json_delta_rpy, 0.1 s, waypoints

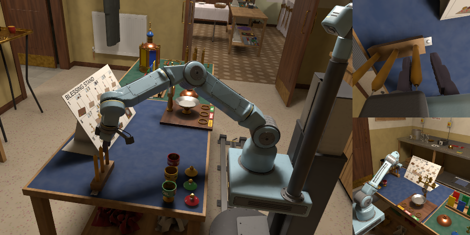R 682 241 107, 21 0 -98, -1 -100 0, 30. Base. Camera 331 1065 731, 9 -87 -48, -99 -14 6

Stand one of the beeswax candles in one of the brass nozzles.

{"arm": {"position": {"x": -0.1, "y": 0.1, "z": 0.1}, "rotation": {"roll": 0.1, "pitch": 0.2, "yaw": 0.5}, "grip": 0.09}, "base": {"forward": -0.1, "left": -0.3, "turn_left": 0.0}}
